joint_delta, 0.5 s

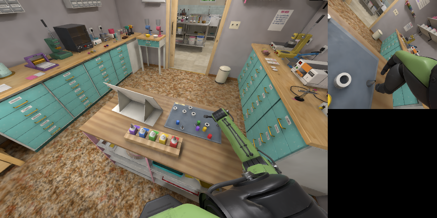R joints 7 43 84 -70 45, 476 -563 73, -10 -29 -95, 69 -71 15, 17, tips 15 24 125, 15 70 126, 6 43 74, -10 40 66. Torso joints 793. Base. Head -17 46. Camera 127 -24 709, 67 -21 -72, -30 -95 0

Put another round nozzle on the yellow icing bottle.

R557483447421636501t500500500i500500500m500500500r500500499 B500500500
